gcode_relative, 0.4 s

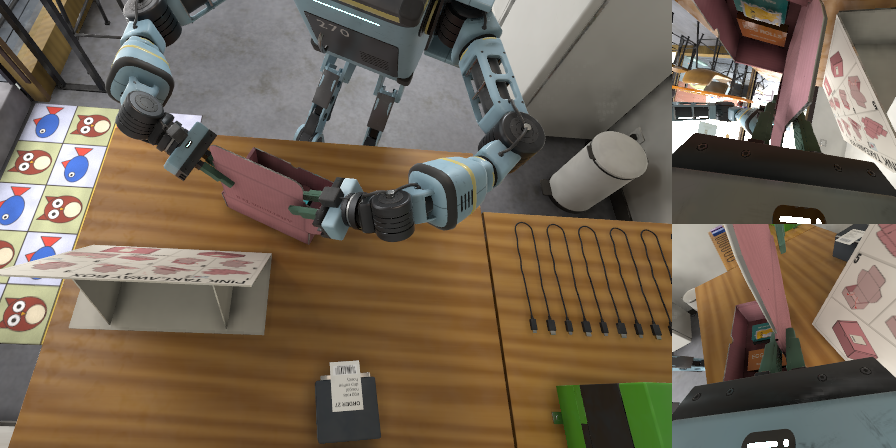R 617 -61 165, -2 86 -51, 100 2 0, 7. L 618 107 202, 2 -86 -50, 100 2 0, 26. Base. Camera 933 274 889, -40 -11 -91, -42 90 8

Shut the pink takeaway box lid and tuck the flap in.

T1 G91 G1 X0.0 Y0.0 Z0.0 A0.0 B0.0 C0.0 S0.1
T2 G91 G1 X21.8 Y71.5 Z30.3 A0.0 B0.0 C4.6 S66.4
